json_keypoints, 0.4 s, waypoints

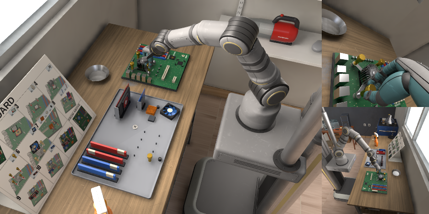R 525 -115 77, 0 0 -100, 71 -70 0, 10, tips 13 26 105, 17 49 106, 4 50 105. Base. Camera 207 798 926, 18 -63 -76, -95 -31 3
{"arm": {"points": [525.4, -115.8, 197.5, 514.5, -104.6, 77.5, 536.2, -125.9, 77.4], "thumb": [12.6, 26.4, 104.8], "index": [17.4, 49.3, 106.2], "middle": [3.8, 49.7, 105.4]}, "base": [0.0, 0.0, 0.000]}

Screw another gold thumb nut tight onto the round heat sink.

{"arm": {"points": [526.2, -114.3, 194.2, 519.8, -107.5, 74.1, 534.0, -121.6, 74.3], "thumb": [14.8, 39.6, 100.7], "index": [17.4, 39.1, 103.1], "middle": [4.0, 46.0, 103.9]}, "base": [-0.1, -0.1, 0.000]}
